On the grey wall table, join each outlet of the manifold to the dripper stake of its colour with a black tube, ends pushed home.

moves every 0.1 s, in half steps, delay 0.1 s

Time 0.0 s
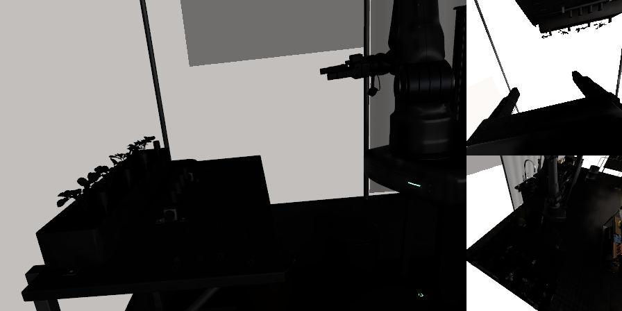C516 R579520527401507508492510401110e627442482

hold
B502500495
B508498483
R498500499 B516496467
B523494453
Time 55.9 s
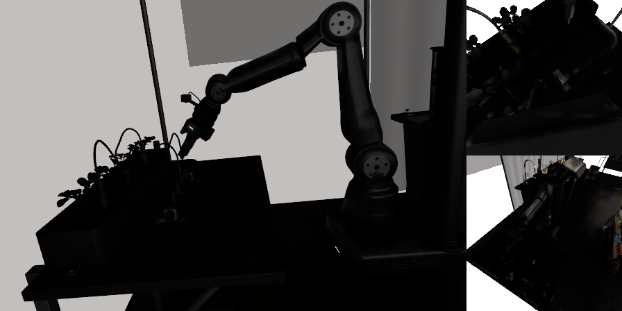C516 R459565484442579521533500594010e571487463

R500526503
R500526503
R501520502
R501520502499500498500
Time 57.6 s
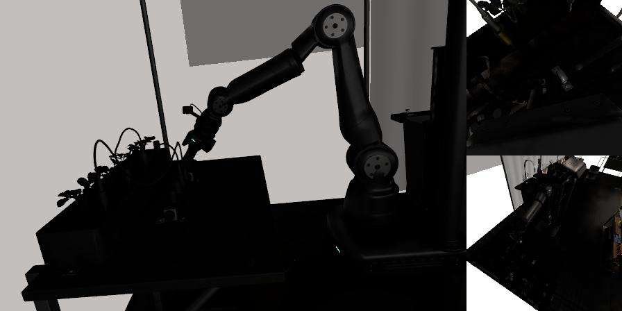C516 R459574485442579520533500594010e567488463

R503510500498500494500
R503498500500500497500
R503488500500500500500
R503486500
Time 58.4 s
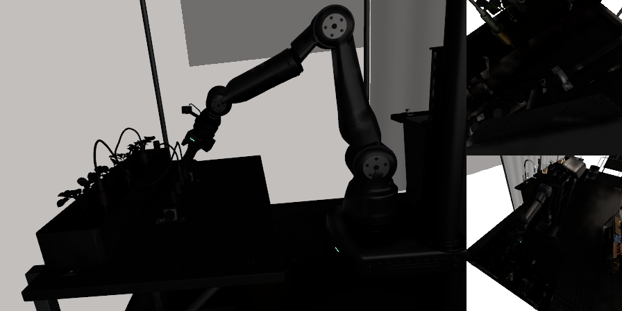C516 R459574485443580520533500594010e567488463

hold
hold
hold
hold
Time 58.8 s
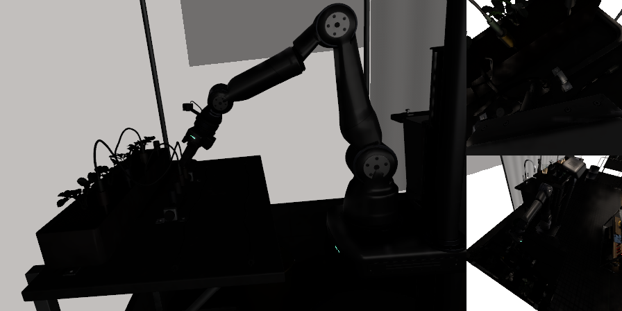C516 R459572485442579520533500594026e569488463

R512498496
R530488490
R552478479497502502500
R568472470489504505500
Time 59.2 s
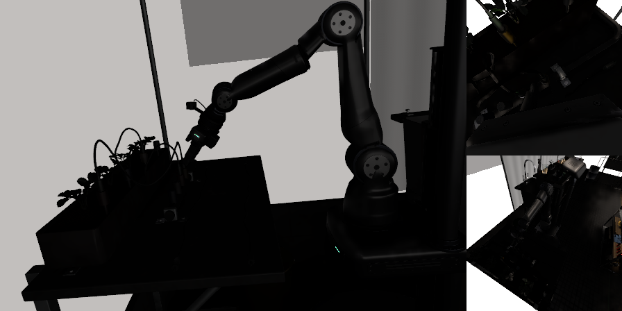C516 R463570483442579520533500594026e572487463

R574468456477508509500
R574466439462512513500
R563466424452514513500
R546470417448516511500
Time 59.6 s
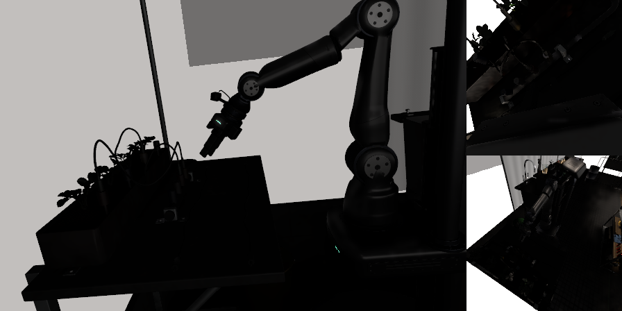C516 R479563472436577508539523589026e592485460

R529474414448514506500
R516480414447512502500
R506484414446512497500
R499488417447510492500
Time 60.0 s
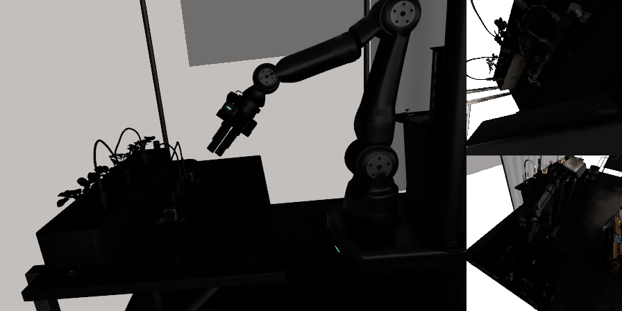C516 R485558453433573486547556569026e604486460

R493490419446510487500
R488494422448510483500
R487498421449508481500
R485500425451506477500
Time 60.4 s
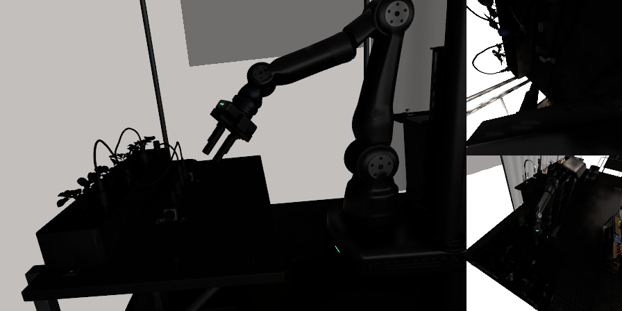C516 R483556436438570463558572539026e600486461

R483502426452506471500
R482506429456506467500
R482510431460506465500
R480514433461504464500
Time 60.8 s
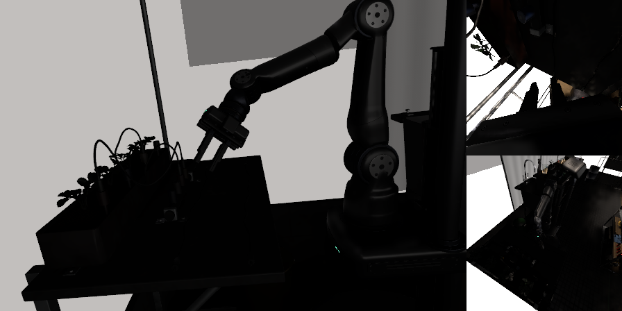C516 R480557419451566443575565511026e588485460

R478518432464504462500
R478520432468504456500
R478526432471502454500
R476534433475502452500
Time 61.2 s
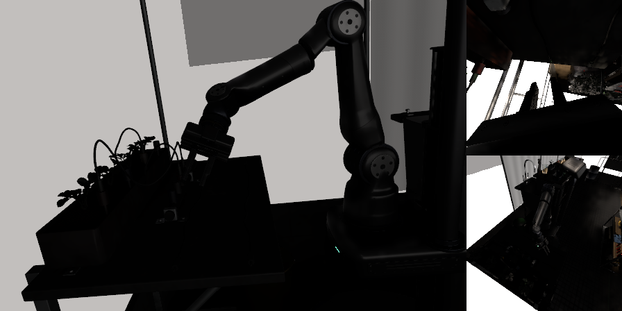C516 R475562404469562428592539494026e571487458

R476542433479502454500
R478548439484500457500
R482550449490500465500
R487546465495500484500
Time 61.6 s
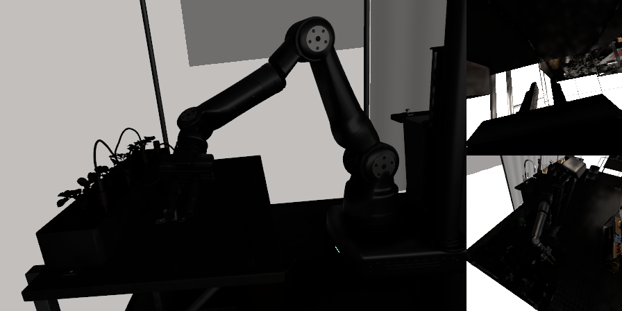C516 R469572390489558419599504490026e551495453

R496532481498500497500
R500514493
hold
hold
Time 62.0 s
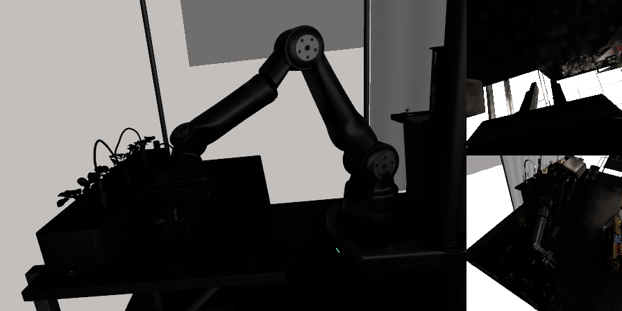C516 R468578386492557418599500490026e543499450

hold
hold
R501498504
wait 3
R499510488500498500500
